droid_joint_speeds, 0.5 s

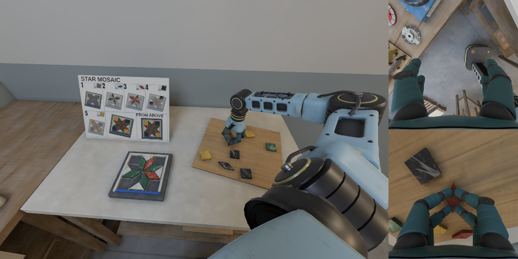R joints 20 90 -39 95 88 -70 -7, 385 -512 891, -1 0 -100, 98 20 -1, 1, tips 19 -8 130, 19 9 130, -19 10 129, -19 -10 129. L joints 24 112 -10 110 -66 98 -75, 353 440 1158, 0 0 -100, 0 -100 0, 112, tips 19 66 131, 19 -66 131, -19 -66 131, -19 66 131. Torso joints 738. Base. Head -40 44. Camera 115 -53 1442, 55 -46 -70, -64 -77 0

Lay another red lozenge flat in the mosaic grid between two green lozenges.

[0.11, -0.01, 0.14, 0.27, -0.05, -0.26, 0.21, 1.00, -0.001, 0.000, -0.001, 0.000, 0.001, 0.001, 0.000, 0.001, 0.001, 0.000, -0.001, 0.001, 0.00, 0.00, 0.00, 0.00, 0.00, 0.00, 0.00, 0.00, 0.000, 0.000, 0.000, 0.000, 0.000, 0.000, 0.000, 0.000, 0.000, 0.000, 0.000, 0.000, 0.000, 0.000, 0.000, 0.000, 0.00, 0.00]
